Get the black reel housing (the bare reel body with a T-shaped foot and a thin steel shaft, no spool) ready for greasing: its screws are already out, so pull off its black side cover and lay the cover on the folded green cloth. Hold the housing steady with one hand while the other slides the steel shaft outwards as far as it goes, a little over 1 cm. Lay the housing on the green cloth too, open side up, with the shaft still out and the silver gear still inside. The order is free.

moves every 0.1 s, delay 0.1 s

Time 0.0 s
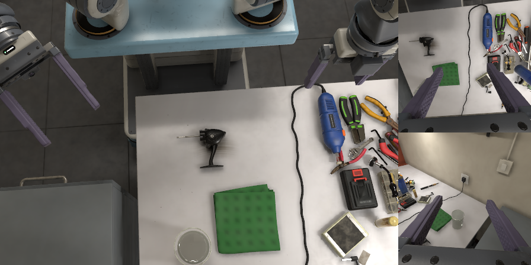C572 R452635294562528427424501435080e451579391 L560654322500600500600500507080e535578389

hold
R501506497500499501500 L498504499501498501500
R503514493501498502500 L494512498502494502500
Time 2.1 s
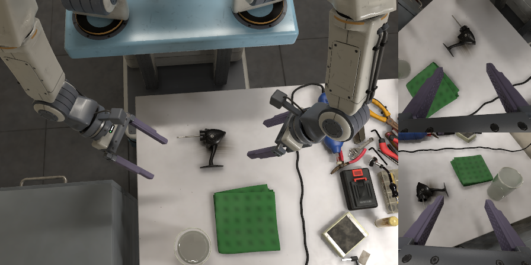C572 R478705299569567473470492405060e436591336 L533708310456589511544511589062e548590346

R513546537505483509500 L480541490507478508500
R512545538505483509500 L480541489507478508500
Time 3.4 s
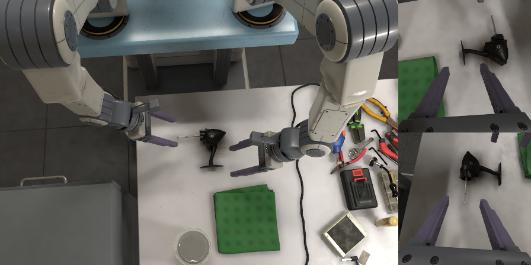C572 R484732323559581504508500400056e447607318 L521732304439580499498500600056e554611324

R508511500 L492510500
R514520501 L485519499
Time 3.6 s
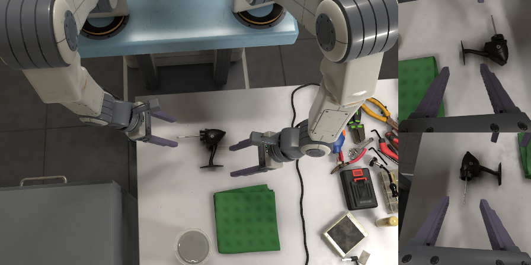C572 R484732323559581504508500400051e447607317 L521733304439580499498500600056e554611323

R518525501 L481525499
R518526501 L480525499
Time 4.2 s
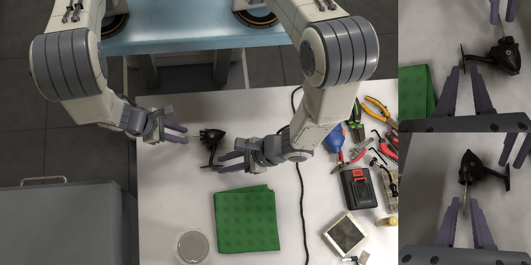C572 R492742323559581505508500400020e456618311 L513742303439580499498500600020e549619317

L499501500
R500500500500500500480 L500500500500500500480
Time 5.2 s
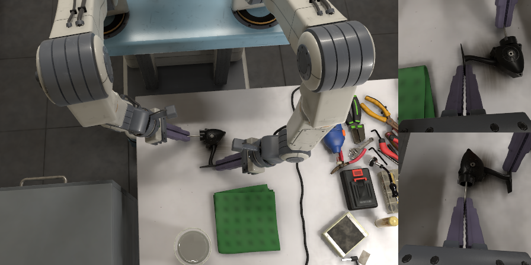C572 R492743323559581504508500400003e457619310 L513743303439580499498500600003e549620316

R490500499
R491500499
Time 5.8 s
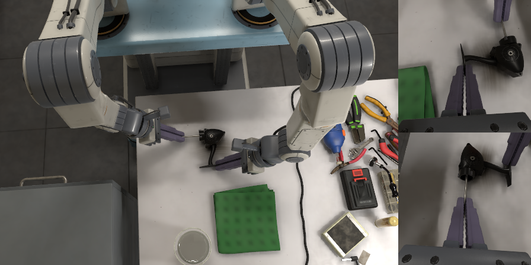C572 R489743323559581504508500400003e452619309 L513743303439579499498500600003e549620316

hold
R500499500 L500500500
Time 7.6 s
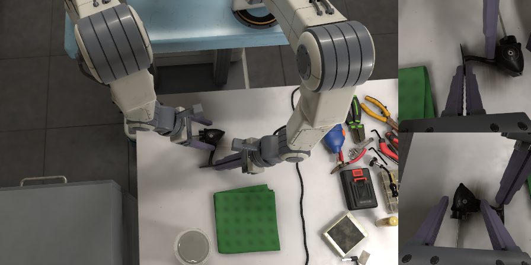C572 R509739323560580505508500400058e471614318 L513744303439580499498500600003e549620316

hold
R500500500500499499460
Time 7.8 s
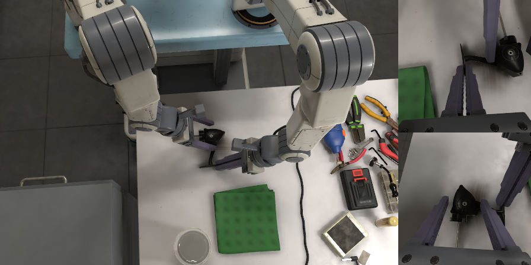C572 R510739323560580505508500400058e472615318 L513744303439580499498500600003e549620316

R500500500500499500460
R500500500500500500460
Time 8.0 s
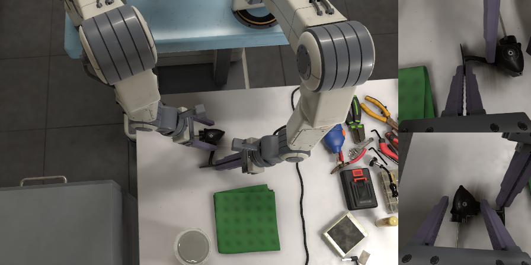C572 R510739323560580505508500400053e472615318 L513744303439580499498500600003e549620316

R500500500500500500490
R500500500500500500490
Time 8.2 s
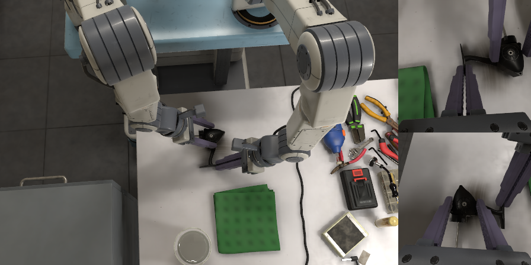C572 R510739323560580505509500400044e472615318 L513744303439580499499500600003e549620316

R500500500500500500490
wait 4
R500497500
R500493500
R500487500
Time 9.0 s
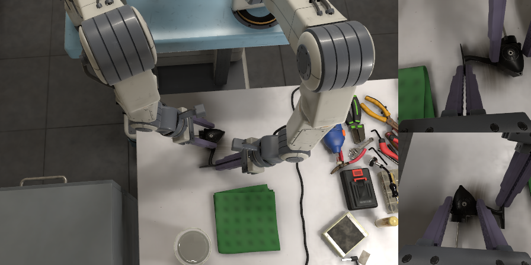C572 R510739323560580505509500400044e472615318 L513744303439580499499500600003e549620316

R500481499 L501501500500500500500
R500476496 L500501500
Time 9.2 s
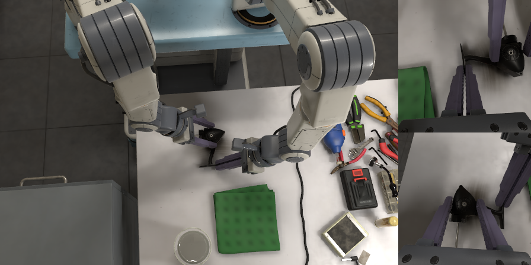C572 R510738323560580505509500400044e472613319 L513743303439579499498500600003e549620316

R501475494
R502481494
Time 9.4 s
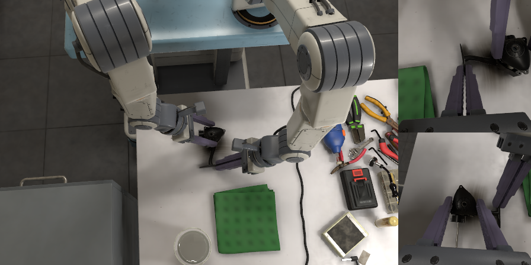C572 R510734322560580505509500400044e471610321 L513744303439579499499500600003e549620316

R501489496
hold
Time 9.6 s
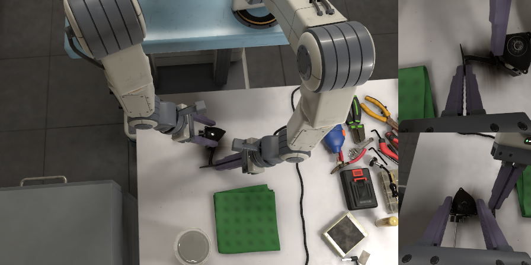C572 R510730321560580505509500400044e469606324 L513744303439579499499500600003e549621316

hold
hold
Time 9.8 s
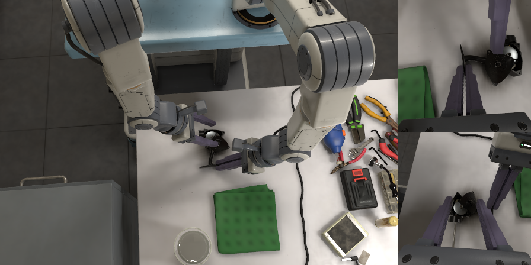C572 R510729321560580505509500400044e469605324 L513744303439579499499500600003e549621316

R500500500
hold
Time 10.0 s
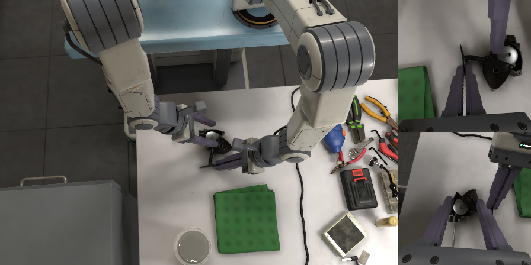C572 R510729321560580505509500400044e469605324 L513744303439579499499500600003e549621316

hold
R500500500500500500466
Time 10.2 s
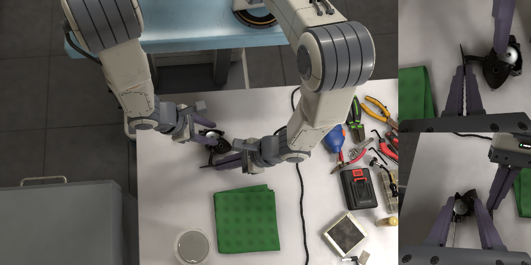C572 R510729321560580505509500400034e469605324 L513744303439579499499500600003e549621316

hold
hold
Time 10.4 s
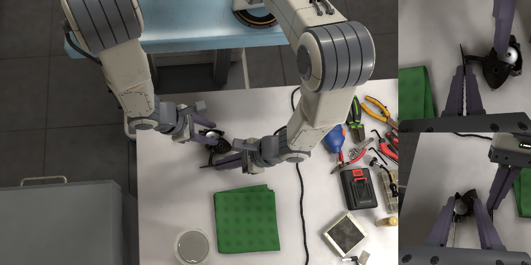C572 R510729321560580505509500400029e469605324 L513744303439579499499500600003e549621316

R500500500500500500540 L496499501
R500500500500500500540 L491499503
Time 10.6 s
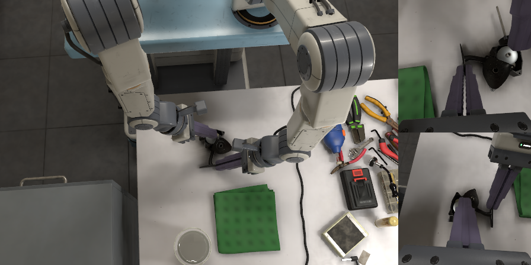C572 R510729321560580505509500400000e469605324 L513744303439579499499500600003e549621316

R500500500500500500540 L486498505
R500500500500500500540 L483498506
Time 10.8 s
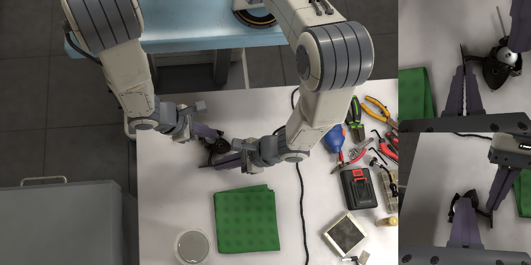C572 R510729321560580505509500400000e469605324 L512743303439579499499500600003e548620316

R500500500500500500540 L481498506
R500500500500500500540 L482498506
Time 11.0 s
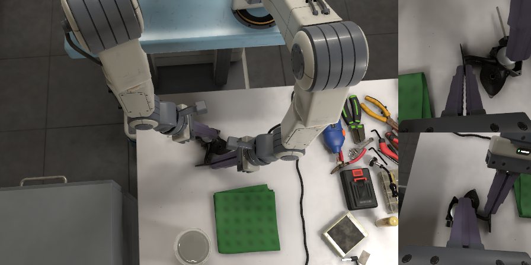C572 R510729321560580505509500400000e469605324 L509743304439579499499500600003e546620316

R500500500500500500540 L487498505
R500500500500500500520 L493499503
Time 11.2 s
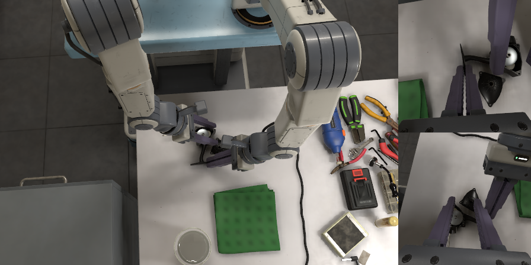C572 R510729321560580505509500400040e469605324 L506743305439580499499500600003e543619316

hold
hold
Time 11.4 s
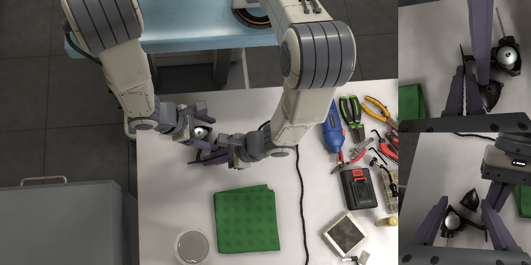C572 R510729321560580505509500400060e469605324 L504743306439580499499500600003e542619316

hold
hold
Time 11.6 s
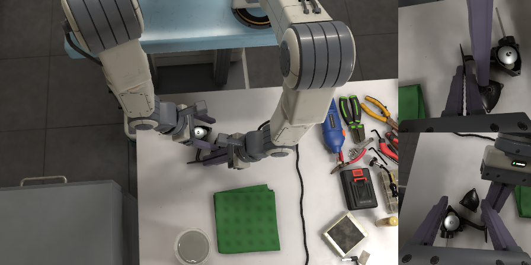C572 R510729321560580505509500400060e469605324 L504743306439579499499500600003e542619316

hold
R500495500500501500500 L500493491
R500490500500503500500 L501486482
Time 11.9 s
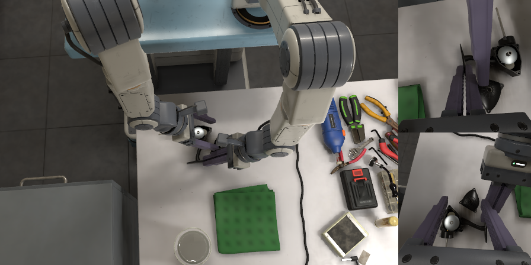C572 R510729321560580505509500400060e469605324 L504743306439579499499500600003e542619316

R501487499500505499500 L507479469500498500500
R501487498500508499500 L516476460500497500500
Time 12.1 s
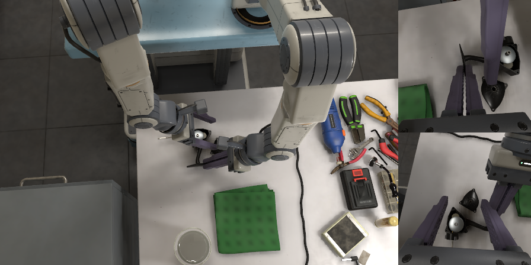C572 R510727321560580504507500400060e468604325 L504740303439579499499500600003e542618316

R503489497500510499500 L528477452500495500500
R505491496500511500500 L538480450500494500500
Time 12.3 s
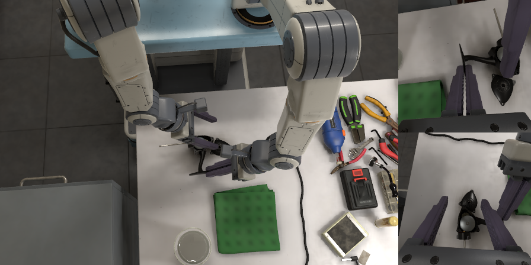C572 R510725320561579501502500400060e468602327 L507736296439579498497500600003e543616318

R506498495500512500500 L546484449500494500500
R506505494500513500500 L552489451500494500500
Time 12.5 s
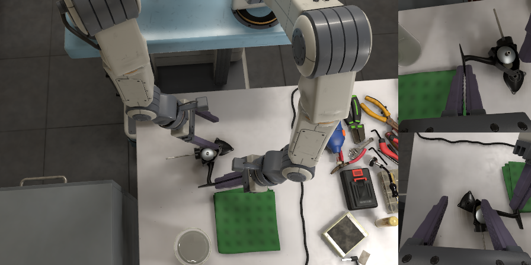C572 R511724319561579497496500400060e468601329 L513733287439579496493500600003e546615319

R505510495500513499500 L556494452500493500500
R504513495500513499500 L557499455500493500500
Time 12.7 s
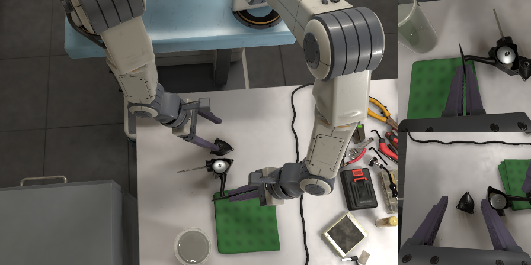C572 R512725318561579493488500401060e470601329 L522731279439579494490500600003e551616319

R502514496500513499500 L553504459500494500500
R501514496500513500500 L547508465500495500500
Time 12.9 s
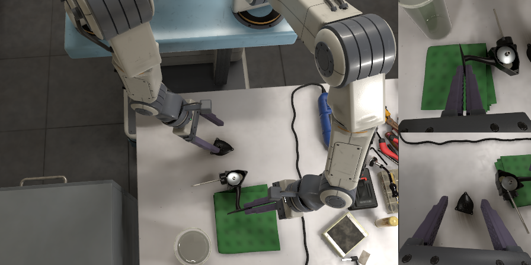C572 R513727318561579488481500402060e472603328 L531731272440579492486500599003e556620318

R501513497500512500500 L537513473500496500500
R501512497499511500500 L527516481
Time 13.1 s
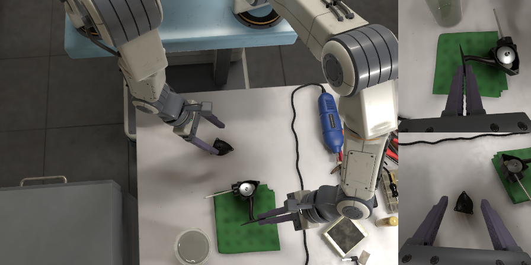C572 R513729317560579484474500403060e475605327 L539733266440579490484500599003e560625317

R500511498499510499500 L516516488
R500509499500508499500 L508513494
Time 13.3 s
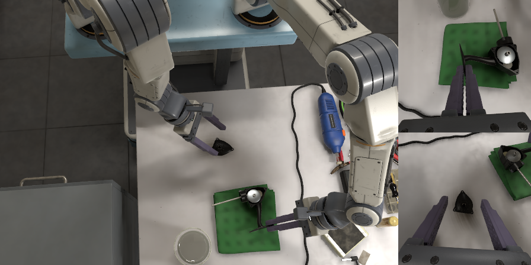C572 R513731317559579480468500405060e477607327 L543736263440579489482500598003e563629316

R500506499500505500500 L503508497
hold
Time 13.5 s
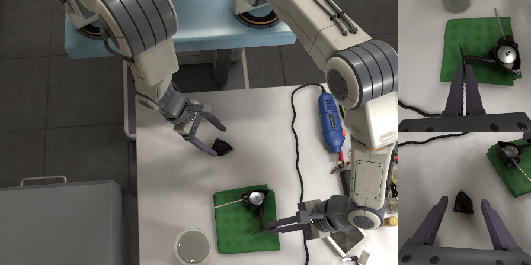C572 R513733317558578478464500407060e479610326 L544738262440579489482500598003e564632315

R500501500 L501502499
hold
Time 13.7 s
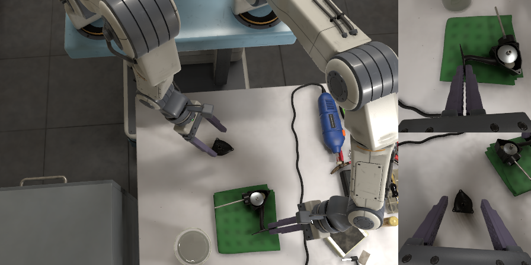C572 R513733316558578477463500407060e480610326 L545738262440579489482500598003e564633315

hold
hold
R503509499 L500500500500500500517
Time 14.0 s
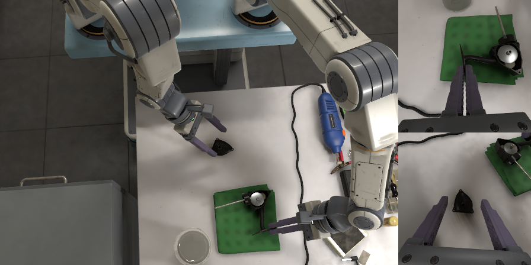C572 R513733316558578477463500407060e480610326 L545738262440579489482500598003e565634315

R506519498 L500499501
R507526497 L504494502
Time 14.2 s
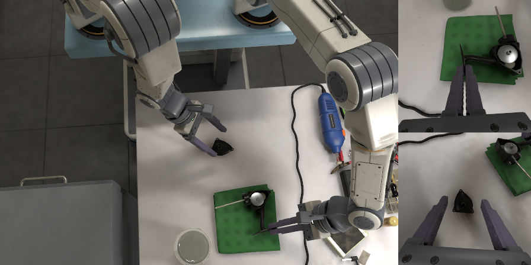C572 R514734316558578477463500407060e481611326 L545738262440579489482500598015e565634315

R505527498 L509486503
R503521499 L515474507
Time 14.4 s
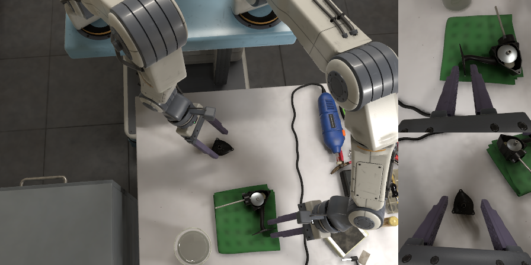C572 R515738316557579477463500407060e483615324 L545738262440579489482500598020e565633315

R501516500500501500460 L519464513
R501509500500501500460 L520455521
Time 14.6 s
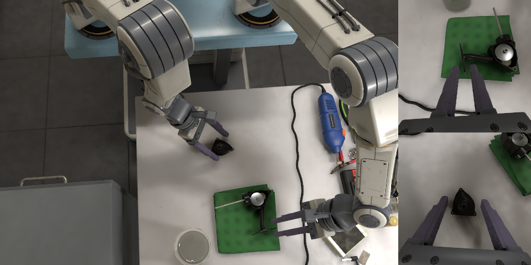C572 R516742316558579477463500407060e485619322 L547735263440579489482500598020e566631316

R500504500500500500460 L519451528
R498506500501500501473 L514455529
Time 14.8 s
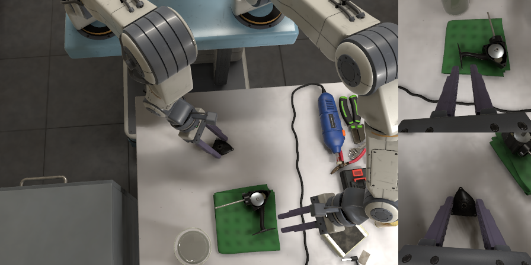C572 R516743315558578476462500407027e486621321 L551728266440579489482500598020e567625319

R498507501501500501500 L510463526
L506476518
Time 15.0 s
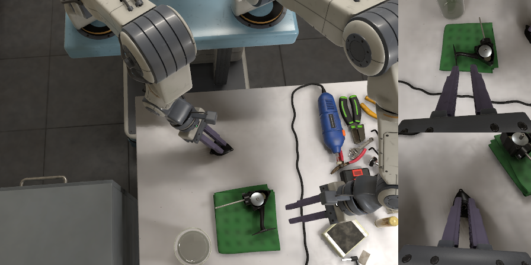C572 R516743315559577476462500407011e485621321 L553720271440579489482500598020e568618324

hold
hold
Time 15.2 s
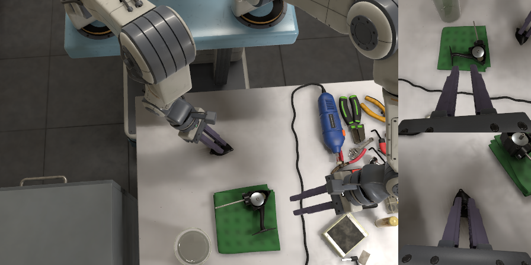C572 R516743315559577476462500407011e485621321 L554715274440579489482500598020e568613328

hold
L500499500
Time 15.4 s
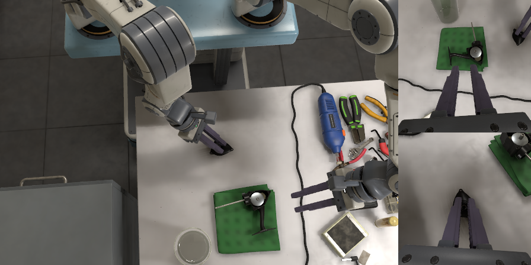C572 R516743315559577476462500407011e485621321 L555714275440579489482500598020e568612328

hold
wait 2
R499504501
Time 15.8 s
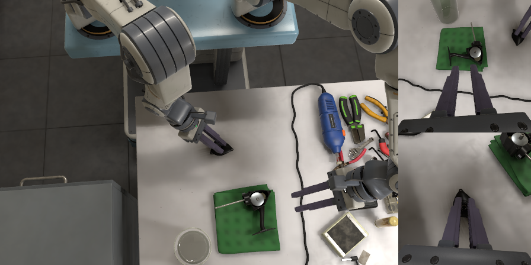C572 R516743315559577476462500407011e485621321 L555714275440579489482500598020e568612328

R499501501501500502540
R499500501501500502540
R499499501501500501536
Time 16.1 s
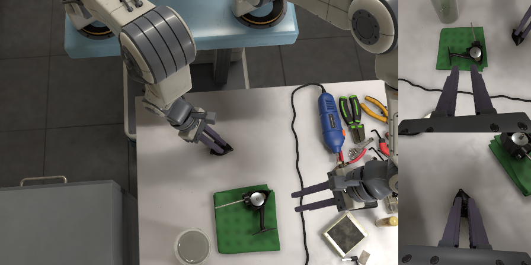C572 R516743315558578476462500407022e485621321 L555714275440579489482500598020e568612328

hold
R499499500500500500500
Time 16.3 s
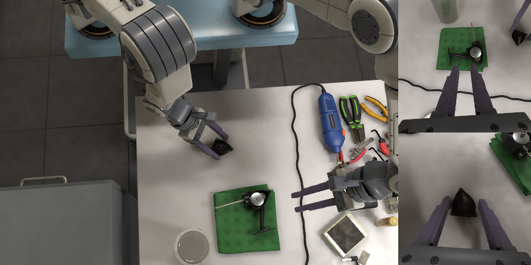C572 R516743316558578477462500407058e485620322 L555714275440579489482500598020e568612328

hold
hold
R500503500
